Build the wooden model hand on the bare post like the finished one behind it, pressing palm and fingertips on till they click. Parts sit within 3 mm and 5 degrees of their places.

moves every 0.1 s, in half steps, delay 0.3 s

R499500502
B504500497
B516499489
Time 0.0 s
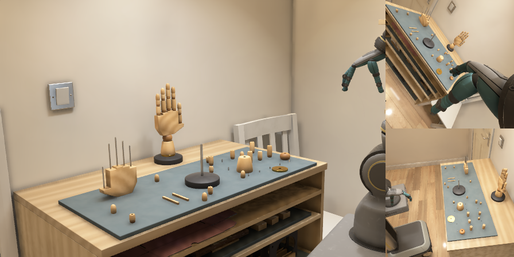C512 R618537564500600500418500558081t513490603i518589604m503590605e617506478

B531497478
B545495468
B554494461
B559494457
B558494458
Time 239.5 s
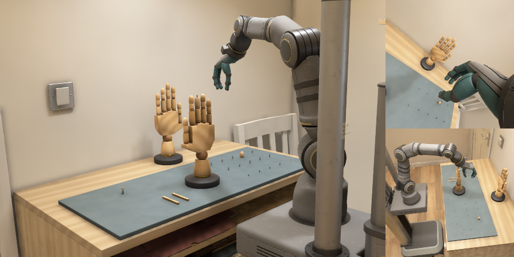C512 R523543616499600500443499582028t513519605i520559605m505560605e560507523

R537602572503488499500
R535602571503486499500
R536602569501486498500
R536602569500488500500e493558584
R533604560500488500500e497560577
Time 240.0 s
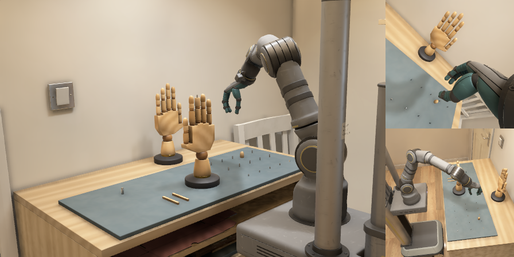C512 R531564631499600500436500577028t513519605i520559605m505560605e553513535

R526602549502488501500
R515590530502490501500
R509570516502494501500
R503540505
R502516501
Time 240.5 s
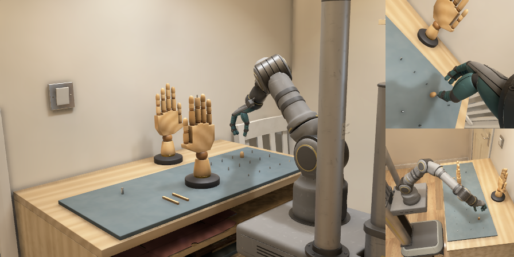C512 R538588645500600500429500570028t513519605i520559605m505560605e552525553

hold
R500500500
hold
R500502500
R500514500
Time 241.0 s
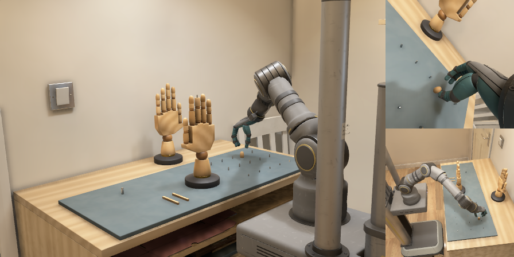C512 R539598647500600500427499568028t513519605i520559605m505560605e553529557

R500530500t500505500i500497500m500497500
R499538502499498497500t500507500i500494500m500495500
R501536503m500495500
R502522501t500506500i500494500m500495500
Rt500505500i500494500m500495500
Rt500505500i500494500m500495500
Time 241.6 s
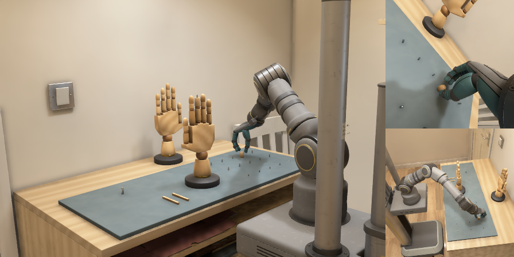C512 R539603647500600500426500568020t513523605i520556606m505556605e553530558

Rt500506500i500494500m500495500
Rt500501500i500498500m500495500
Rm500494499
Rt500507498i499496499m500498499
Rt501512496i499494498m500498498
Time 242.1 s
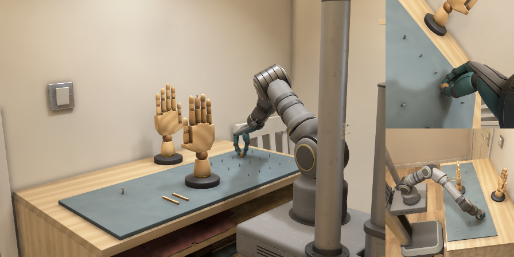C512 R539605647501600500426500567008t513529605i521549606m505550606e553531559

hold
Rm500497498
hold
R498496499
R497472497
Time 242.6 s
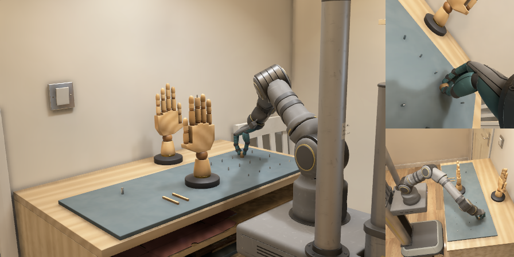C512 R540605647501600500426501567006t512530605i521548606m506549605e553531559

R493444489
R484416472500502500500
R474400453e489444437
R465396435499504502500
R459398427
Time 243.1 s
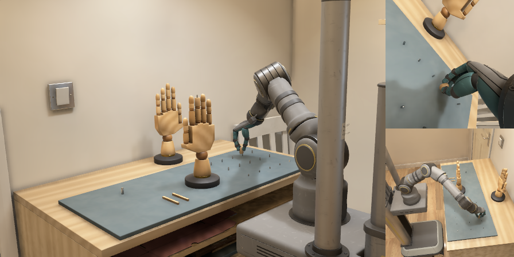C512 R539599646501600500426500568006t512530605i521548606m506549605e553530557

R458400425500504500500t502511497i498493498m499495498
R458400425i498493497m499494497
R457400427498504499500t502512496
R457400427
R457400427498504499500m500495498
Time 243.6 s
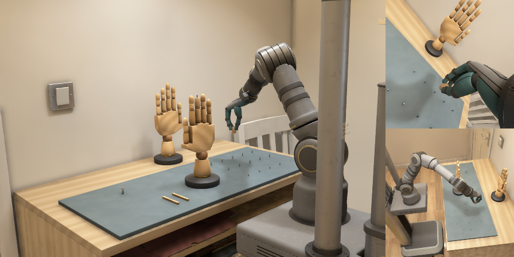C512 R530576631500600501428500570006t512530605i521548606m505549605e552516540

R460402425
R460402425
R459402427497502501500
R457400427497504501500
R456402424
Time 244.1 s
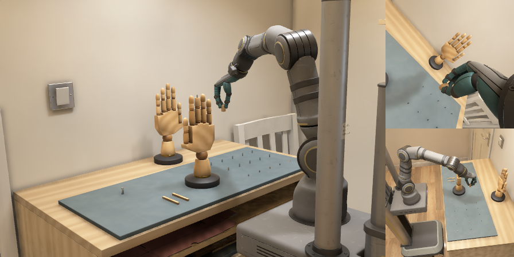C512 R520553614500600500430500571005t512531605i521548606m505549605e561507523

R452414416500504500500
R448432409500504500500
R443460399
R441486398498504499500
R453512419
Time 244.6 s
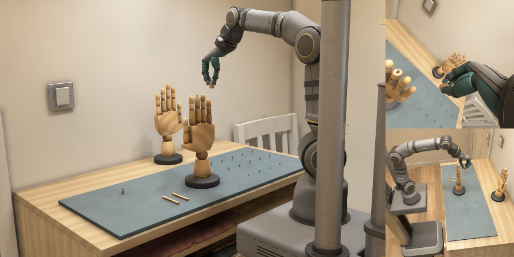C512 R510531596500600500432500573005t512531605i521548606m505549605e573504517

R468528445e523502501
R486524474
Rt503510497i498493498m500495498
R499504502t503509497i498494498m500496498
R499502502
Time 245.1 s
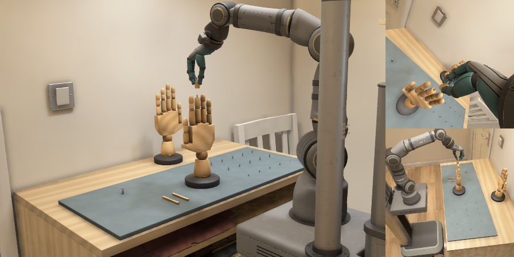C512 R500531577500600500433501574005t512531605i521548606m505549605e580504515

hold
hold
R501508503503500503500
R504516501507500504500
R504520501t501510497
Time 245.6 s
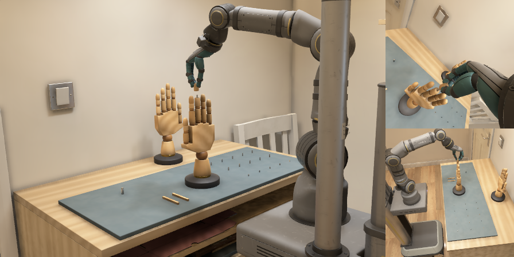C512 R499532576500600499433501574006t513530605i520548606m505549605e581505516

R504518501
R499512502i498493498
R499506502
Rt501511496
Rt501512496i499492497m500495498
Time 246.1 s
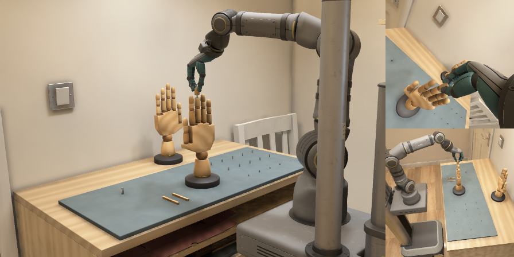C512 R500535577498600502433497574006t513530605i520548606m505549605e584505516

hold
Rt501514495i498491496
R500506500t502519493i497489496m499492497
R502510501t502520492m499491496
R502514501
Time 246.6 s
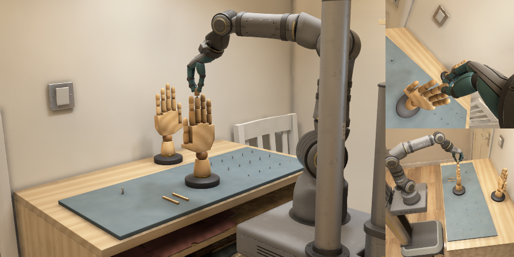C512 R500535577498600503433497574005t513530605i521548606m505549605e585505516

R501516503500500500500i497488495
R501518503
R501518503
hold
hold
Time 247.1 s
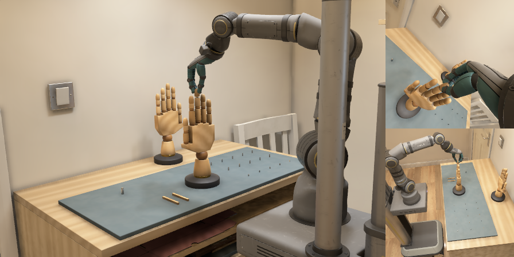C512 R500537576497600503433496574004t512531604i520548606m505549605e585505516

R499508504
R499504504
hold
hold
hold
R501500503t503516494i498490496m500493497
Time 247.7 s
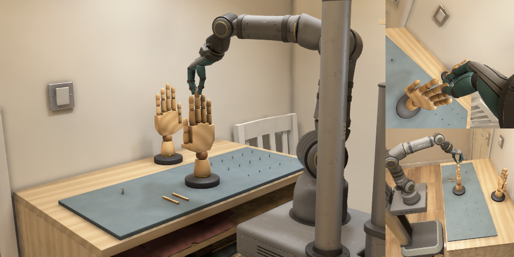C512 R500537576497600503433496574004t512531604i520548606m505548605e585505516

R501496503t503513495m500494497
Rt502512496i498491497m500495497
Rt502507498i499493498m500497498
Rt502508498m500496498
hold
Ri498493497
Rt501507498i498495498m500497499
R499500502t500502500i499498500m500499500
R499502502t500499500i500501500m500501500
R499500502t500499500i500501500m500502500
R501496503t500501500i500499500m500499500
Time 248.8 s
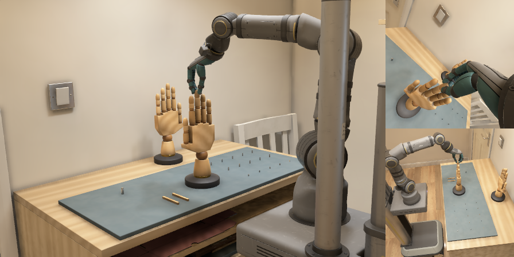C512 R500537576498600503433497574007t512530605i521549606m505549605e585505516

R503472499t500501500i500499500m500500499
R511448493t500497500i500503500m500503500
R534436469t500491499i500510499m500510500
R560440446t500486499i499515499m500515500
R581446428t500483499i499517499m500518500
R586454426t500486500i499514500m501514500
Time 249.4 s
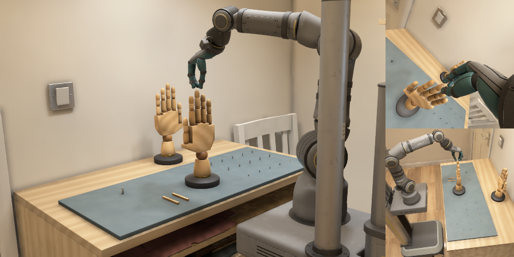C512 R501531576498600503433497574010t512528605i521550606m505551605e585505516

R574466436i500508500m501507500e568526491
R554476453
R530486474
hold
R503500499
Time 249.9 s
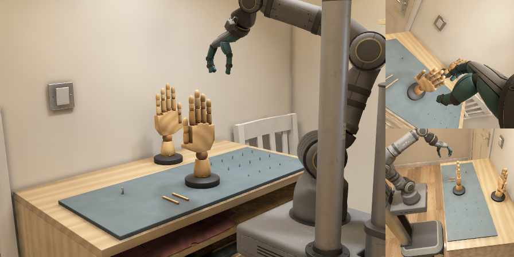C512 R518520560497600503433496574048t512509605i520570605m506570605e601509513

hold
hold
hold
hold
hold
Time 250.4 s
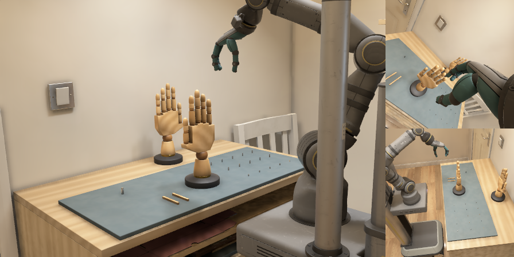C512 R521519558498600503433496574050t512508605i520571605m506570605e604511512

hold
hold
hold
hold
hold
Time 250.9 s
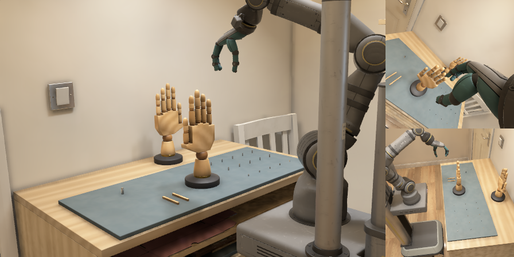C512 R521519558498600503433497574050t512508605i520571605m506570605e604511512

done
